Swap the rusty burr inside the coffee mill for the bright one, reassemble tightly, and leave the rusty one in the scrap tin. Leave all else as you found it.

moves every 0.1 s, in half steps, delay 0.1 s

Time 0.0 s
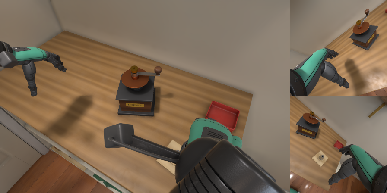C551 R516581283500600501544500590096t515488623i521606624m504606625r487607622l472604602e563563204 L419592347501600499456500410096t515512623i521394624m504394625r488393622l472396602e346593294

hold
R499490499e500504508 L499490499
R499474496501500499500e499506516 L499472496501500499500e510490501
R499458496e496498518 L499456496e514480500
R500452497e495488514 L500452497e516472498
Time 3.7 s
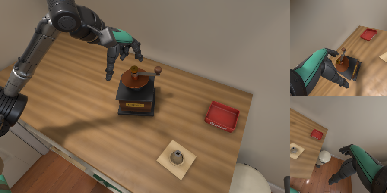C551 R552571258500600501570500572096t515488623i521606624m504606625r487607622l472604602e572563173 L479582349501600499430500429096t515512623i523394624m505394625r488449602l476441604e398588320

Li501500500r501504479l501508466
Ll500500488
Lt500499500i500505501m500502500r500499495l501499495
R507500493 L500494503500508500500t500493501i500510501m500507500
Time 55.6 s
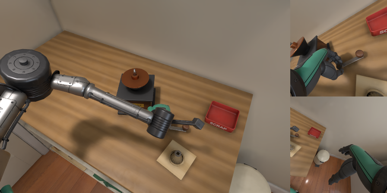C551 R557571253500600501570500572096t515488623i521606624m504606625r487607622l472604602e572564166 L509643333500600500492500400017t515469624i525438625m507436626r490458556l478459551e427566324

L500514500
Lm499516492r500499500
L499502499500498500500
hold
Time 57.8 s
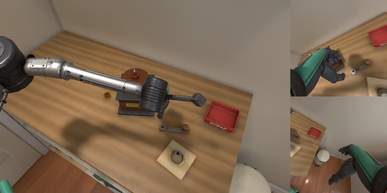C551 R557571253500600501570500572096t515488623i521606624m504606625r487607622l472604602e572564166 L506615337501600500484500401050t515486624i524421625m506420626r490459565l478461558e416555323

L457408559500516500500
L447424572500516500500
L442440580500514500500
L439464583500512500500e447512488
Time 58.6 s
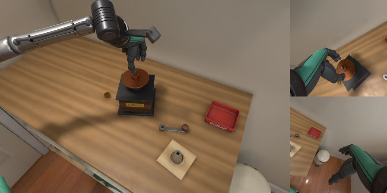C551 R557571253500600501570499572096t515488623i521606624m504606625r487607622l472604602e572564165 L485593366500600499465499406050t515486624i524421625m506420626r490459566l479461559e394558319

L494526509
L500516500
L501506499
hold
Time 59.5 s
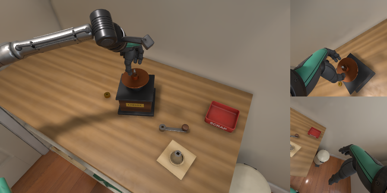C551 R557571253500600501570500572096t515488623i521606624m504606625r487607622l472604602e572564165 L484598368500600500464500407045t515484624i524423625m506423625r490459566l479461559e393559319

L501534499t500496500i500505500m500504500
L501534499t500496500i500505500m500504500
L500530500t500496500i500505500m500505500
L500524500t500496500i500505500m500505500
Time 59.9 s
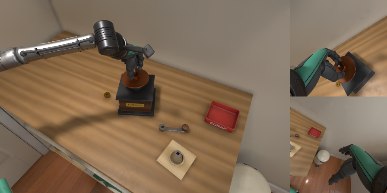C551 R557571253500600501570500572096t515488623i521606624m504606625r487607622l472604602e572564165 L484606368499600500464500407033t515478624i524430625m506430625r490459566l479461559e393561319

L500514500t500496500i500505500m500504500
L500506500t500496500i500505500m500505500
Lt500496500i500505500m500505500
Lt500496500i500505500m500505500
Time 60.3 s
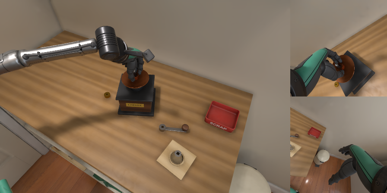C551 R557571253500600501570500572096t515488623i521606624m504606625r487607622l472604602e572564165 L484608368500600500464500407024t515474624i524435625m506434625r490459566l479461559e393562319

Lt500499500i500501500m501500500
Lt500492498i499503499m500503499r500500499l500500499
Lt501484495i498507497m500507496r500500497l500500497
Lt502478493i498510497m499510496
Lt502480494i498510497r500500497
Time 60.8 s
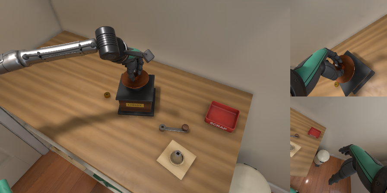C551 R557571253500600501570500572096t515488623i521606624m504606625r487607622l472604602e572564165 L484608368500600500464500407020t515472624i524437625m506436625r490459564l479461558e393562319

Lt502480494i498511497m500510496r500500497l501499498
Ll501499498
Lr500500497l501499498
L500498500r500500497l500500498
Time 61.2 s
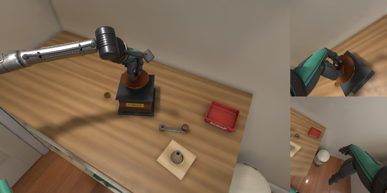C551 R557571253500600501570500572096t515488623i521606624m504606625r487607622l472604602e572564165 L484608368500600500464500407019t515471624i524437625m506437625r490459561l479460555e393562319

hold
Lr500499497l500500498
hold
hold
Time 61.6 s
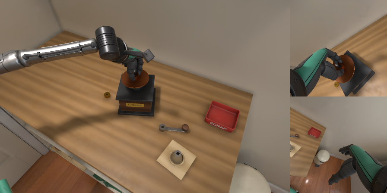C551 R557571253500600501570500572096t515488623i521606624m504606625r487607622l472604602e572564165 L484608368500600500464500407019t515471624i524437625m506437625r490459558l479460553e393562319

L500494500r499499499l500499499
L500488500
L499480499
L500472497
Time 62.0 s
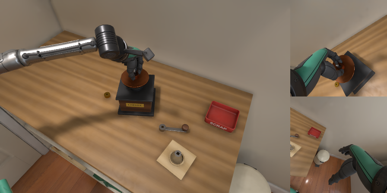C551 R557571253500600501570500572096t515488623i521606624m504606625r487607622l472604602e572564165 L484607368500600500464500407019t515471624i524437625m506437625r490458557l478459552e393562319

L501466499
L500462500
L500458500
L501456499e503482497
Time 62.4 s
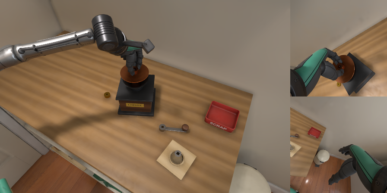C551 R557571253500600501570500572096t515488623i521606624m504606625r487607622l472604602e572564165 L484600368500600500464500407019t515471624i524437625m506437625r490458557l478459552e393560319

L508456497500502500500
L518460495500502500500
L544476489500504500500
L570496485500506500500
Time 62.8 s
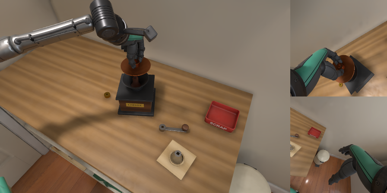C551 R557571253500600501570500572096t515488623i521606624m504606625r487607622l472604602e572564166 L487592367500600500463500407019t515471624i524437625m506437625r490458557l478459552e395557319

L589520480500510500500
L596542479500512500500
L592560480501512499500e565500510
L585572482501512499500e564506509
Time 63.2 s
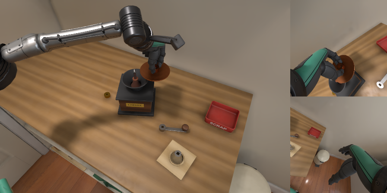C551 R557571253500600501570500572096t515488623i521606624m504606625r487607622l472604602e572564166 L505597363499600500456499410019t515471624i524437625m506437625r490458557l478459552e408555322

L573580485501514499500e562516507
L566590486500514500500e555526506
L555596489501512499500e548530505
L544602489501512499500e541534504
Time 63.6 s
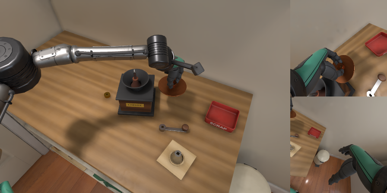C551 R557571253500600501570499572096t515488623i521606624m504606625r487607622l472604602e572564166 L520614360499600500448499415019t515471624i524437625m506437625r490458557l478459552e421557323

L531602494501512499500
L520596497501510499500
L508582500500506500500
L504564499499504499500
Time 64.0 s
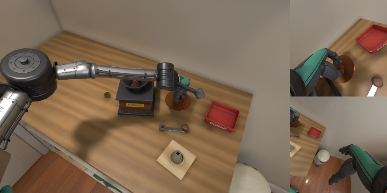C551 R557571253500600501570500572096t515488623i521606624m504606625r487607622l472604602e572564166 L526635358500600500442500419019t515471624i524437625m506437625r490458557l478459552e429565324

L500542500
L499528499501502499500
L500518500
L500516500
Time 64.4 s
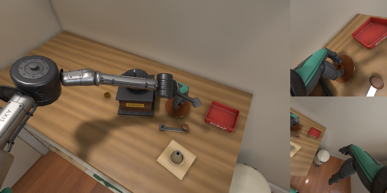C551 R557571253500600501570500572096t515488623i521606624m504606625r487607622l472604602e572564166 L527643358500600500440500420019t515471624i524437625m506437625r490458557l478459552e430570324

Le501496499
hold
hold
hold
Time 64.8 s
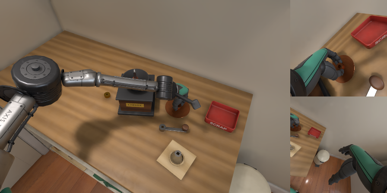C551 R557571253500600501570500572096t515488623i521606624m504606625r487607622l472604602e572564166 L527645358500600500440500420019t515471624i524437625m506437625r490458557l478459552e431570324

hold
L500500500500498500500t501485496i499508498m499507498r500499499
Lt500495499i500503499m500503499
L499498499t500501500i500499500m500499500r500501500
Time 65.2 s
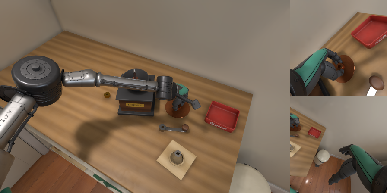C551 R557571253500600501570500572096t515488623i521606624m504606625r487607622l472604602e572564165 L527645358500600500441500419019t515471624i524437626m506437625r490458556l478459551e431570324

Lt500501500r500501500
L500498500t500502500i499498500m500498500
L500494500t500502500i500498500m500498500
L500480500t500505500i500493500m500494500r500500502l500501501
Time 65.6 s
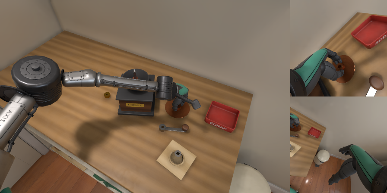C551 R557571253500600501570500572096t515488623i521606624m504606625r487607622l472604602e572564165 L527645358500600500441500419024t515474624i524435626m506435625r490458556l478459551e431570324

L497462500500498500500t500510500i500488500m500489500r500501504l500501504
L487438502500496500500t500508500i500490500l500501503
L473420505500492500500r500501506l501501506
L458410509500490500500l501501504e455462501
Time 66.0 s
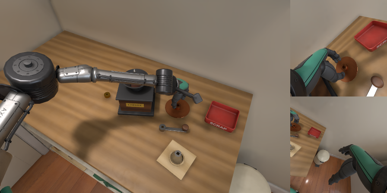C551 R557571253500600501570500572096t515488623i521606624m504606625r487607622l472604602e572564165 L525636359500600500443500418043t515482624i524424626m506424625r490459560l478460555e429567324

L445412511499488501500r500500504l501501504e446462498
L435416512499486501500r500500502e438466495
L428420514499486501500r500500502
L422426517500486500500
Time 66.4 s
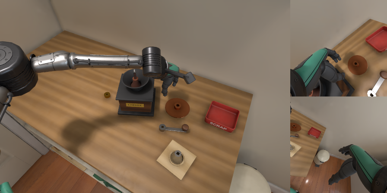C551 R557571253500600501570500572096t515488623i521606624m504606625r487607622l472604602e572564166 L514618361501600500450500413045t515483624i524423626m506423625r490460565l479461559e418560324

L420430517500486500500
L418434515499486501500
L420438517499488501500
L428448517499490501500
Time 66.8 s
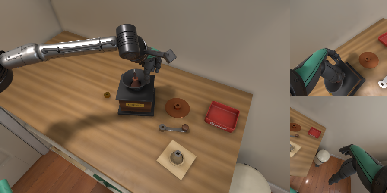C551 R557571253500600501570500572096t515488623i521606624m504606625r487607622l472604602e572564166 L497604365501600500459501409045t515483624i524423626m506423625r490460566l479461559e404558322

L438460512499492501500
L452476509
L465488508500498500500
L482504505
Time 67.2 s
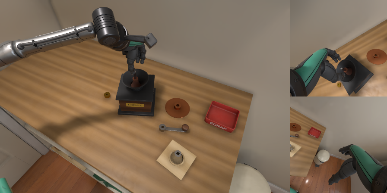C551 R557571253500600501570500572096t515488623i521606624m504606625r487607622l472604602e572564166 L485596367500600500463500407045t515483624i524423626m506423625r490460566l479461559e395559319

L493512502
L500512500
hold
hold
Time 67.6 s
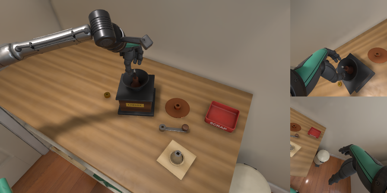C551 R557571253500600501570500572096t515488623i521606624m504606625r487607622l472604602e572564166 L484598368500600500464500407045t515483624i524423626m506423625r490460566l479461559e393560319

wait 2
L501512499t500495500i500506500m500505500
L503524500
L500540500t500495500i500506500m500505500e499504499
L500548500t500496500i500506500m500505500e497504500
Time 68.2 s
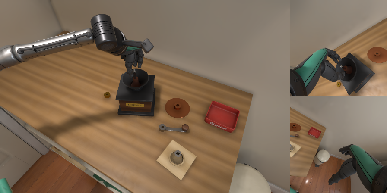C551 R557571253500600501570500572096t515488623i521606624m504606625r487607622l472604602e572564166 L484602368500600500464500407036t515479624i524428626m506427625r490460566l479461559e393561319

L500550500t500496500i500506500m500505500
L500546500t500496500i500506500m500505500
L500534500t500496500i500506500m500505500
L500522500t500496500i500506500m500505500
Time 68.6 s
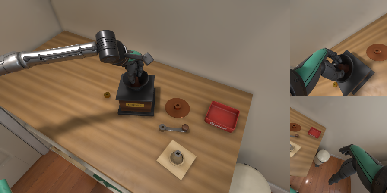C551 R557571253500600501570500572096t515488623i521606624m504606625r487607622l472604602e571564165 L484611368500600500464500407026t515475624i524435626m506433625r490460566l479461559e392562319

L500510500t500495500i500507500m500505500
Lt500495500i500507500m500505500
Lt500495500i500501499m500505500
L499500499t500496499i499504498m500502499
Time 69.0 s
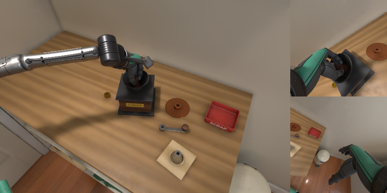C551 R557571253500600501570500572096t515488623i521606624m504606625r487607622l472604602e571564165 L484613368500600500464500407016t515471625i524441627m506438626r490460566l479461559e392563319

Lt501488496i498508497m500505497r500500498l500499498
Lt501484495i498510497m500507496r500500497l501500497
Ll501500497
Li498510497m500508497r500500497l501499497
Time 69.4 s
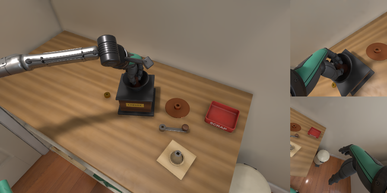C551 R557571253500600501570500572096t515488623i521606624m504606625r487607622l472604602e571564165 L484614368500600500464500407014t515469624i524442626m506439625r490460563l479461557e392563319

L499498499r500500497l501500497
L499494499t501485495l500500498
L499488499t501482494i498511496m499509496r500500497l500500498
L499476499t502480493i498512495m499510495l500500498
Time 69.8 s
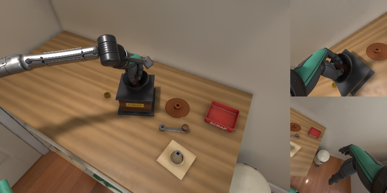C551 R557571253500600501570500572096t515488623i521606624m504606625r487607622l472604602e571564165 L484613368500600500464500407013t515469624i524442626m507439625r490460560l479461554e392563319

L499468499t502478492i497513495m499511495r500499497l500499498
L499462499
L499460499l500499499
L499454499r500499499l500499499
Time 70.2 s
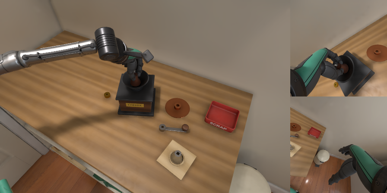C551 R557571253500600501570500572096t515488623i521606624m504606625r487607622l472604602e571564165 L484607368501600500464500407013t515469624i524442626m506439625r490459557l479460552e392562319

L499448499
L499440499
L500434500r499499499l500499499e510474498
L501438499e511476500
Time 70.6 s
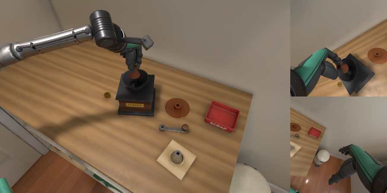C551 R557571253500600501570500572096t515488623i521606624m504606625r487607622l472604602e572564165 L484597368501600500464500407013t515469624i524442626m506439625r490458557l478459551e393560319

L506446497e513482501
L524466493500504500500e523486505
L548482485500506500500e537480508
L576506479501510501500
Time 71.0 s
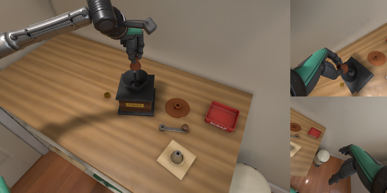C551 R557571253500600501570499572096t515488623i521606624m504606625r487607622l472604602e572564166 L487588367501600500462500407013t515469624i524442626m506439625r490458556l478458551e396556319

L596520473501514501500
L607532470500516500500
L607538470500518500500
L604542470500520500500e578498506
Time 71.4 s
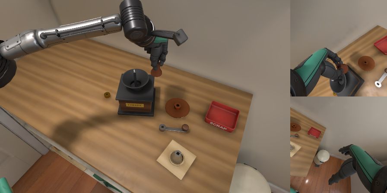C551 R557571253500600501570500572096t515488623i521606624m504606625r487607622l472604602e572564166 L507593361500600500453500412013t515469624i524442626m506439625r490458556l478458551e409553322

L603542471501520499500e581502503
L603544471501520499500e581506497
L603550471501522499500e583512494
L603550471501522499500
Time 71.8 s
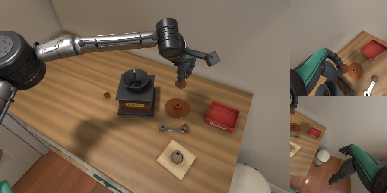C551 R557571253500600501570500572096t515488623i521606624m504606625r487607622l472604602e572564166 L528602355499600500441499419013t515469624i524442626m506439625r490458556l478458551e426553322

L601548473501520499500
L600550472501518499500
L599552473501518499500
L594550474500516497500
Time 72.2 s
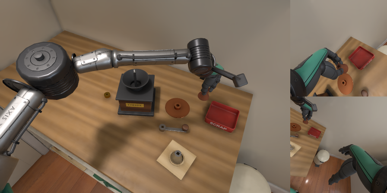C551 R557571253500600501570500572096t515488623i521606624m504606625r487607622l472604602e572564166 L551614348499600500429499430013t515469624i524442626m506439625r490458556l478458551e449560318

L585546479500514497500
L566540483501510499500
L546534487501506499500
L525526494501504499500
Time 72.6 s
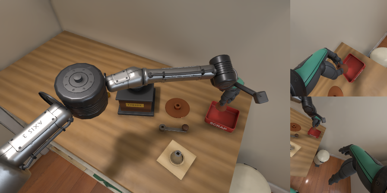C551 R557571253500600501570500572096t515488623i521606624m504606625r487607622l472604602e572564166 L565622345500600499424499435013t515469624i524442626m506439625r490458556l478458551e461566312

L510518498
L501508501
hold
hold
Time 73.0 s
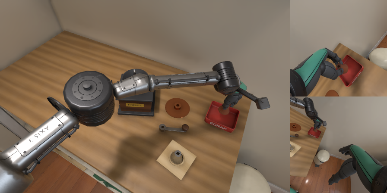C551 R557571253500600501570500572096t515488623i521606624m504606625r487607622l472604602e572564166 L567626344500600500423500436013t515469624i524442626m506439625r490458556l478458551e465569309

hold
hold
L501514501e504500496
L503530503
L503540503
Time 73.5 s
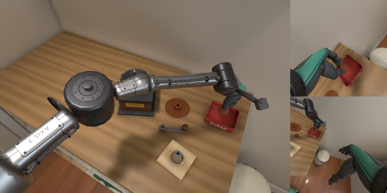C551 R557571253500600501570500572096t515488623i521606624m504606625r487607622l472604602e572564166 L567628344500600500423500436013t515469624i524442626m506439625r490458556l478458551e466569309

L501542501
L500536500
L500528500
L500518500
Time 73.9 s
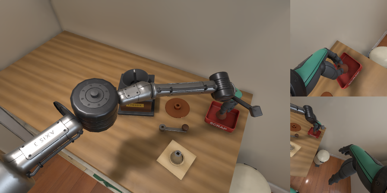C551 R557571253500600501570500572096t515488623i521606624m504606625r487607622l472604602e572564166 L568636345500600500423500436013t515469624i524442626m506439625r490458556l478458551e467573308

L500512500
hold
hold
hold
